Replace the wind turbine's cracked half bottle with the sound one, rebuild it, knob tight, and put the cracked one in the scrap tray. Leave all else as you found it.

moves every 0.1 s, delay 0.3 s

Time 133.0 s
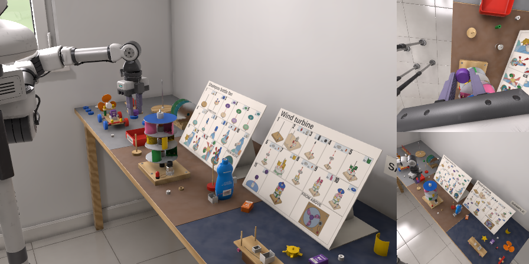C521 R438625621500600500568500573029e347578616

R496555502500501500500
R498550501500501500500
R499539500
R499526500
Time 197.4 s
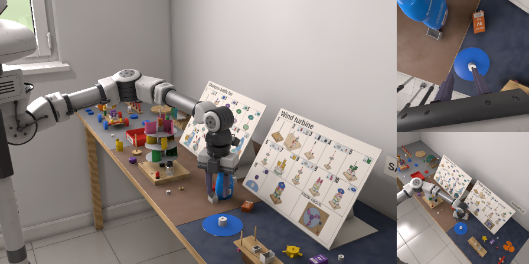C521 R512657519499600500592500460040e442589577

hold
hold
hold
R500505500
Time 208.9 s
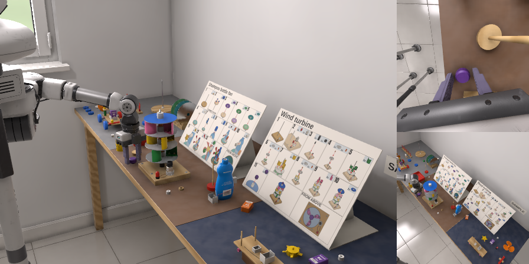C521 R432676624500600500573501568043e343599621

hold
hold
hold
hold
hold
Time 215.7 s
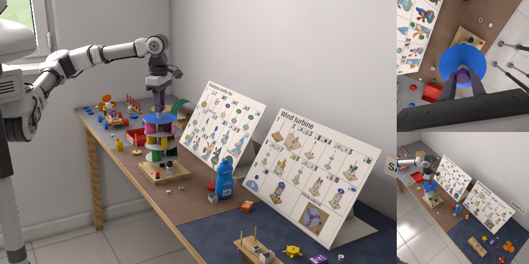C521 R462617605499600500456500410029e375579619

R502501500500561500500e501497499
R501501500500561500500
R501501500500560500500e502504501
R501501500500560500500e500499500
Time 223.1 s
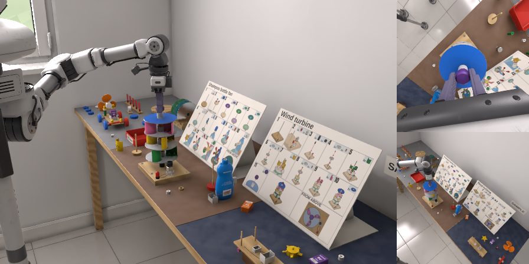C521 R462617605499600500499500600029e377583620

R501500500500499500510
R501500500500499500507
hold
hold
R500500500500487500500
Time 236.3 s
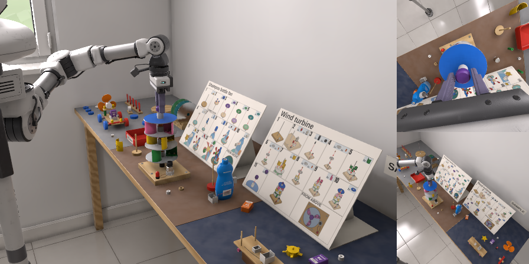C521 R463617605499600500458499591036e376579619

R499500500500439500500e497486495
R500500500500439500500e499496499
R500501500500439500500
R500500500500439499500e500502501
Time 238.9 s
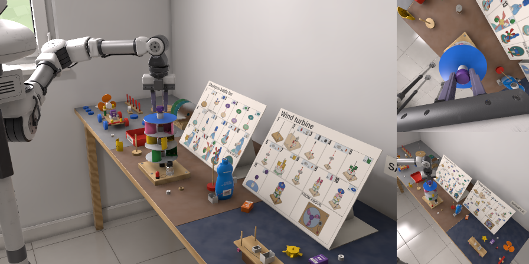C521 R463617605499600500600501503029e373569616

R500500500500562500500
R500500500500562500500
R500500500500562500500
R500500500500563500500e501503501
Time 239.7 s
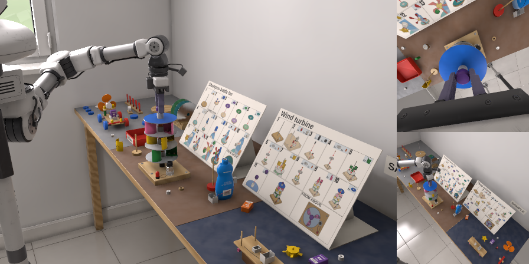C521 R463617605499600500518501402029e375579620

R501500500500562500500e501500500
R501500500500563500500e500499500
R501500500500563500500e501500500
R501500500500563500500e500498499
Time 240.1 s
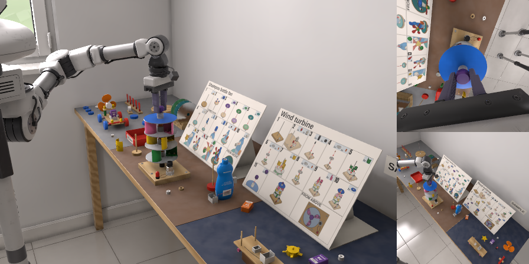C521 R463618605499600500436500424029e376580620

R501500500500562500500
R501500500500562500500e500497499
R501500500500562500500e500496499
R501500500500558500500
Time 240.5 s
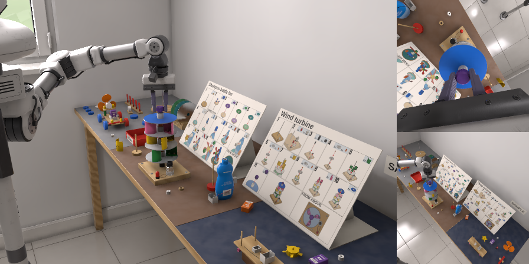C521 R463618605499600500400499502029e375579620

R501500500500552500500
R501500500500544500500
R501500499500538500500
R501500499500532500500
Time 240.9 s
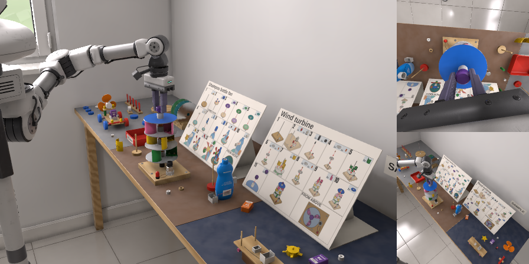C521 R463618605499600500429499570029e375579620

R501500499500526500500
R500500499500516500500
R500500499500507500500
hold
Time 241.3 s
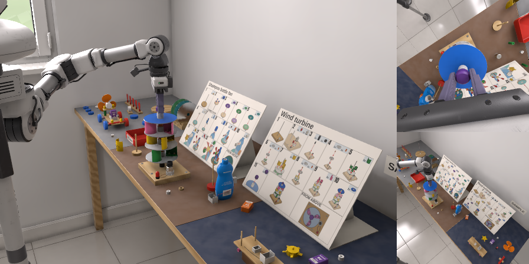C521 R463618605499600500485500599030e377583620

hold
R500500499500501500513
hold
hold
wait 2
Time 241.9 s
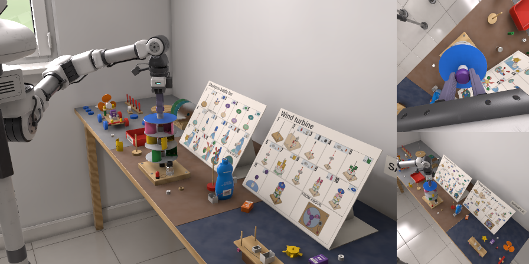C521 R463618605499600501499499600029e377584620

hold
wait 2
R500492501
R500482501
R501472500
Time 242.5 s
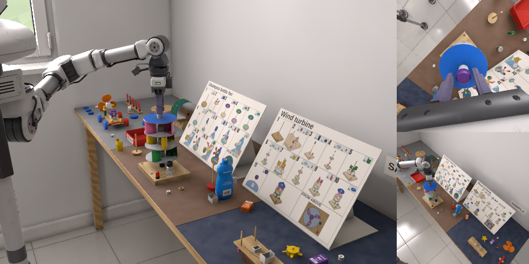C521 R463618605499600500499500600042e377584620

R499470502500498500497
R489478511500488500500
R477492522500476500500
R468509531500467500500e460494502
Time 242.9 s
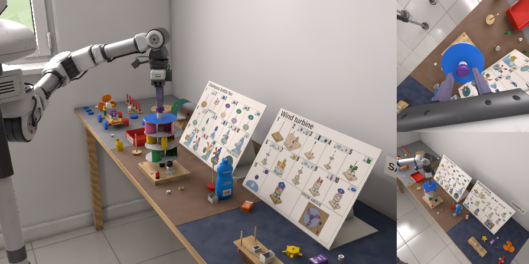C521 R463610605499600500499500600042e378581620

R465522533500463500493e454490499
R465531533499463500500e454497499
R466535532499464500496e459507500
R468537532500466500500e464514501
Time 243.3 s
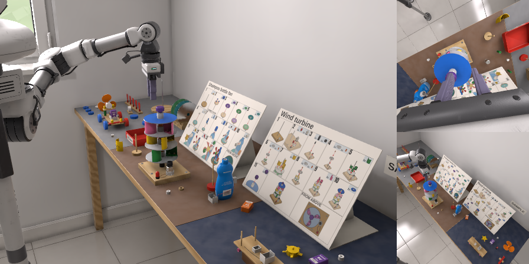C521 R453608614499600501464499593033e369577619

R469538530500467500497
R469538529500467500500
R469539530500467500497
R469539530500467500500
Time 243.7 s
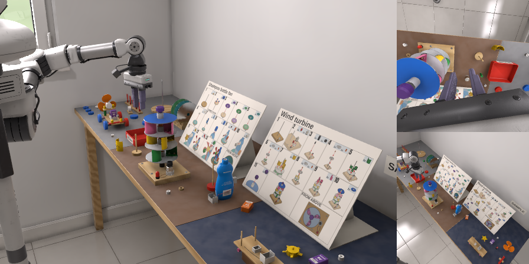C521 R440623628499600500423500564025e352578619

R469539529500468500497
R470539529500468500500
R470540529500468500497
R472539528501470500500
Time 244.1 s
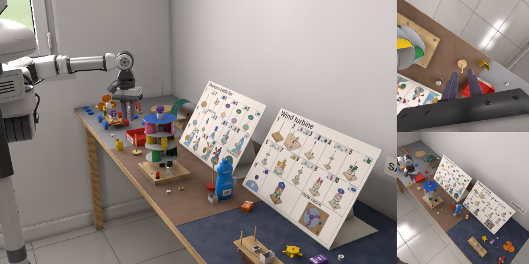C521 R427639640500600499402500522019e340585619

R474536524501473500500
R481528517500480500500
R488520511500487500500
R495510505
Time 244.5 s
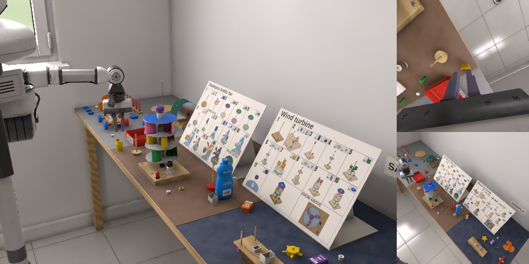C521 R415655652500600500402500478016e332592617

R499504502
hold
R501500500500500500500
R500500500
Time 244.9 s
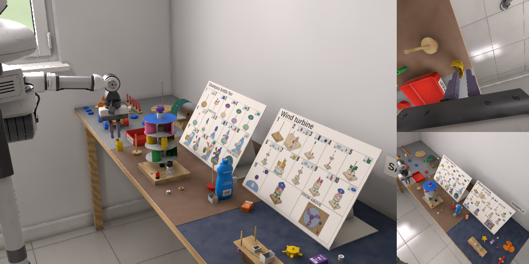C521 R410662656500600500407500463016e329596616

R500504500500499500500
R500509500
R501515500500499500500
R500517500
R500515500
R500510500
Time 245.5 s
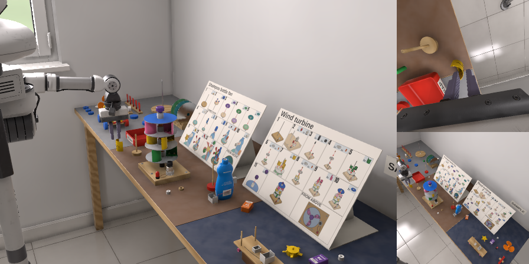C521 R411664656500600500407500462016e329597617

R500506500
R500503500
R500501500
R500500500500500500491
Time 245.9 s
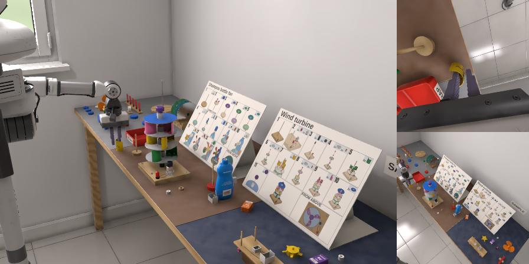C521 R411670656500600500408500462016e329600617

hold
R500500500
hold
R500500500500500500497
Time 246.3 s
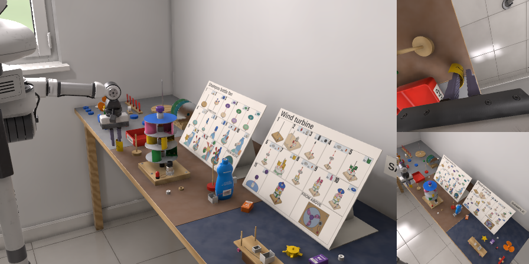C521 R411671656500600500408500462016e329600617

hold
hold
R500494500500500500509
R500486500
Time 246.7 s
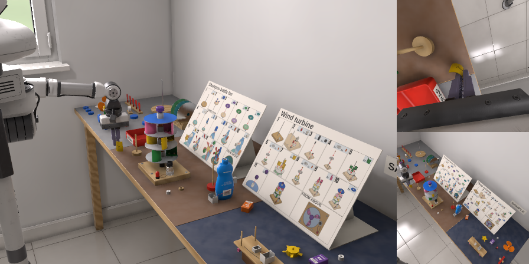C521 R411671656500600500408500462004e329600617

R500478500
R500474501
R503470505
R508469511
R516473522
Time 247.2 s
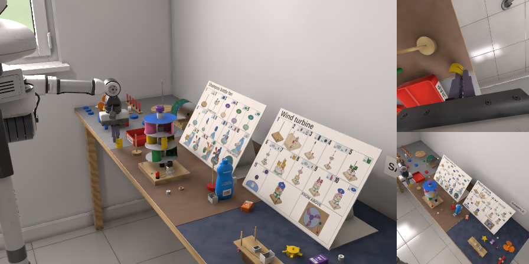C521 R411667656500600500408500462004e329598617

R522482533500501500500
R527492540
R528500542501501500500
R526508539
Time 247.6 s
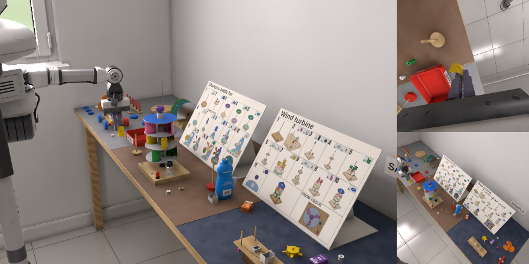C521 R414654660500600500408500462004e333592618

R522513533501501500500
R515516522
R508516512
R502510505
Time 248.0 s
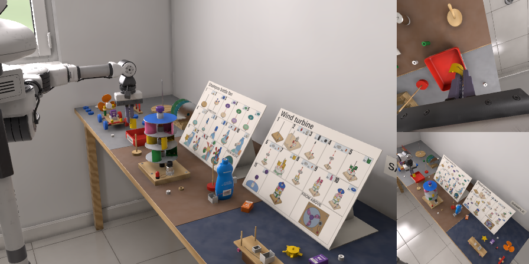C521 R425652676500600499407500463004e352594622

R500504501
hold
hold
R504504499
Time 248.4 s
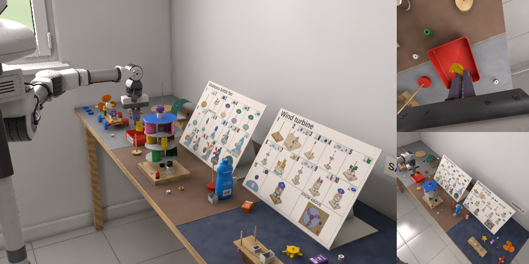C521 R429658682500600499407500464004e360598624

R506508499
R506514499
R502518499
R500520499
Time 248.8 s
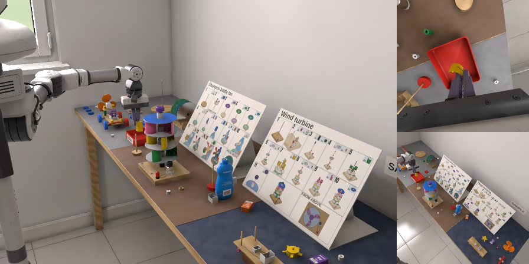C521 R430658682500600500407500464004e360598624

R500519500
R500514501
R500510500
R500506500
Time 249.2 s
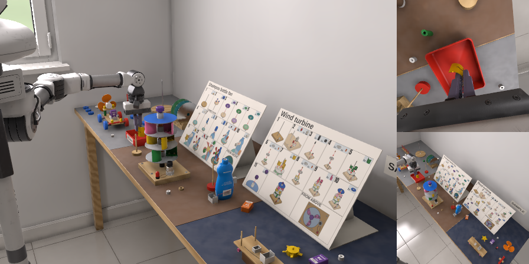C521 R431665682500600499407500464004e361601624

R500503500500500500511
R500502500
hold
hold
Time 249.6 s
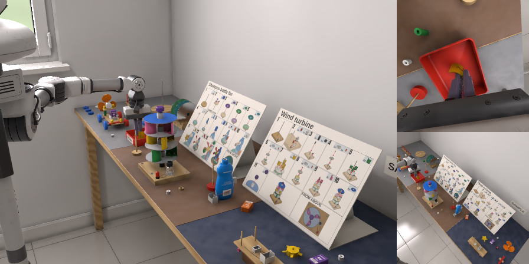C521 R431669682500600500407500464004e361603624

hold
hold
hold
hold
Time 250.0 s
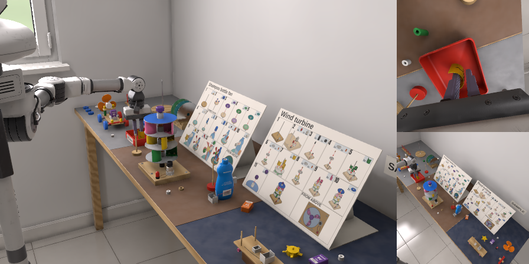C521 R431670682500600500407500464015e361604624

hold
R500494500
R500487500
R500478500
R499473500
R498466500
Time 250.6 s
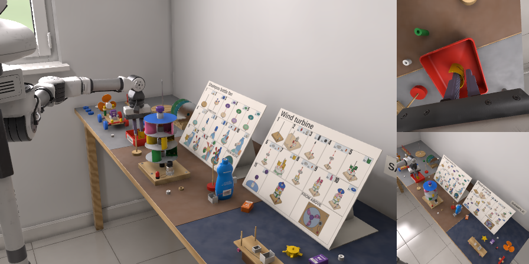C521 R431669682500600500407500464015e361603624

R496462498500500500506
R490459494
R482460490500500500512
R477465488
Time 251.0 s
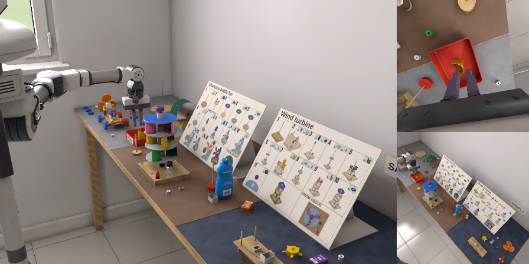C521 R431657682500600500407500464015e361598624

R475473487499500500503
R479483488
R485490492
R493496496
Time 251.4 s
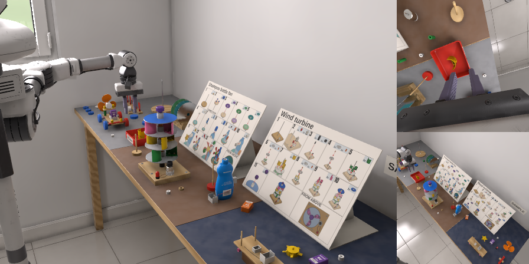C521 R424643678500600500407501464027e353589622

hold
hold
hold
hold
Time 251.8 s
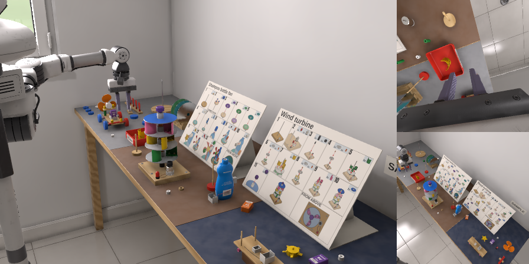C521 R418637675500600499407500464030e345586620

hold
hold
hold
hold
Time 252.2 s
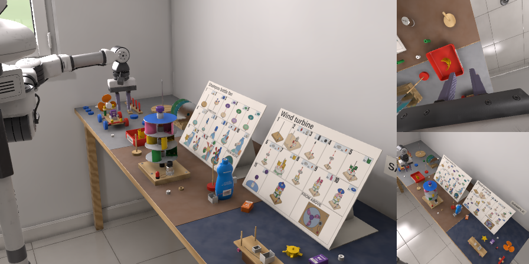C521 R418637675500600499407500464030e345586620

hold
hold
hold
hold
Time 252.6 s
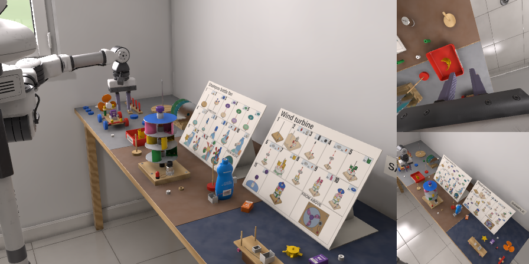C521 R418638675500600499407500464030e345586620

done
